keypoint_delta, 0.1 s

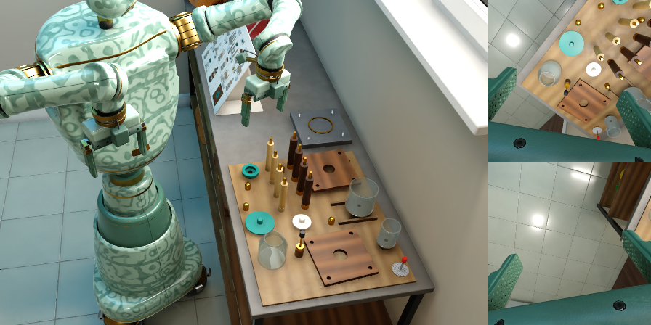R -253 825 837, 0 100 -1, 79 0 61, 110. L 77 878 1076, -5 100 -3, 78 6 62, 110. Base. Camera 1314, 2 70 71, 100 -3 0

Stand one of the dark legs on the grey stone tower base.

R500500500 L543551534485505497494491488 B500500500
